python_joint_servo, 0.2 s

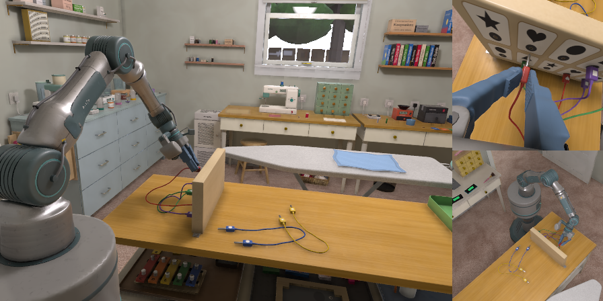R joints 30 47 88 -46 52 -63, 510 -438 919, -24 -52 -82, -91 42 -1, 12. Torso joints 184. Base. Camera -684 -257 1382, 92 -24 -30, -24 -97 4
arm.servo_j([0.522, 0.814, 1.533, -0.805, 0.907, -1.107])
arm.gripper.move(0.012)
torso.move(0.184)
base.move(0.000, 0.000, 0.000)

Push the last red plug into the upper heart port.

arm.servo_j([0.534, 0.823, 1.521, -0.813, 0.911, -1.107])
arm.gripper.move(0.000)
